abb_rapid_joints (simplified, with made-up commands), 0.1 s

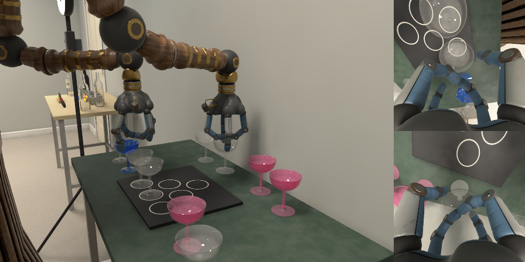R joints -18 25 -2 58 1 -83 -44, 679 -35 145, 0 1 -100, 44 90 1, 82, tips 0 -49 178, 8 0 149, 0 53 180, -8 0 148. L joints -52 -16 19 107 5 -91 64, 388 88 160, 0 -1 -100, -86 -50 0, 115, tips 0 68 179, 8 0 148, 0 -67 179, -8 0 149. Torso joints 694. Base. Camera 78 -973 486, 44 86 -26, 89 -46 -1
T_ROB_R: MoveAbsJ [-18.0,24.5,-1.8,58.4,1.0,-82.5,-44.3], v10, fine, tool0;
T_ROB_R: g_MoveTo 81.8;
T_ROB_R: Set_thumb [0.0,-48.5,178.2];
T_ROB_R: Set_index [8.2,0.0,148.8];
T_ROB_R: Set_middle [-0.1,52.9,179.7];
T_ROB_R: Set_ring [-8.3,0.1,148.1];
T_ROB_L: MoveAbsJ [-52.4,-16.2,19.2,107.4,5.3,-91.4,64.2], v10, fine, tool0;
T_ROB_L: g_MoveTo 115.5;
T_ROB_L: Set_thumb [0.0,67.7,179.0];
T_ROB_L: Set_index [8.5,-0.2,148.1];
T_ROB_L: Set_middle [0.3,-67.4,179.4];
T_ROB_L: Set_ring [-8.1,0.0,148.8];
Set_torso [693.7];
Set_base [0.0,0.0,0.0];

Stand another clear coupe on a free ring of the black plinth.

T_ROB_R: MoveAbsJ [-19.1,17.8,-3.4,69.3,1.3,-86.8,-48.0], v500, fine, tool0;
T_ROB_R: g_MoveTo 66.8;
T_ROB_R: Set_thumb [0.0,-38.4,175.2];
T_ROB_R: Set_index [0.2,0.0,141.8];
T_ROB_R: Set_middle [0.1,39.3,176.2];
T_ROB_R: Set_ring [-2.0,0.1,142.6];
T_ROB_L: MoveAbsJ [-51.4,-19.4,23.1,111.2,7.5,-92.8,60.1], v300, fine, tool0;
T_ROB_L: g_MoveTo 115.3;
T_ROB_L: Set_thumb [0.0,68.3,179.0];
T_ROB_L: Set_index [1.5,-0.2,142.3];
T_ROB_L: Set_middle [0.3,-67.1,179.4];
T_ROB_L: Set_ring [-0.1,0.0,142.3];
Set_base [0.2,-0.1,0.0];
